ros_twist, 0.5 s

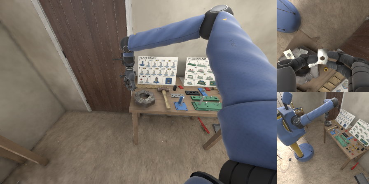R 789 -116 908, 2 1 -100, 95 31 2, 23, tips 0 -24 159, 15 21 160, -15 21 161. Base. Head -14 38. Camera 141 -26 1383, 76 -19 -62, -24 -97 0

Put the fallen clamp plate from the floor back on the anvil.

twist: {linear: {x: 0.000, y: 0.001, z: 0.000}, angular: {x: 0.00, y: 0.00, z: 0.00}}
gripper: {position: 0.009}
thumb: {thumb_x: 0.000, thumb_y: 0.000, thumb_z: 0.000}
index: {index_x: 0.000, index_y: 0.000, index_z: 0.000}
middle: {middle_x: 0.000, middle_y: 0.000, middle_z: 0.000}
cmd_vel: {linear: {x: 0.001, y: 0.000}, angular: {z: -0.375}}
head: {pan: 0.00, tilt: 0.00}
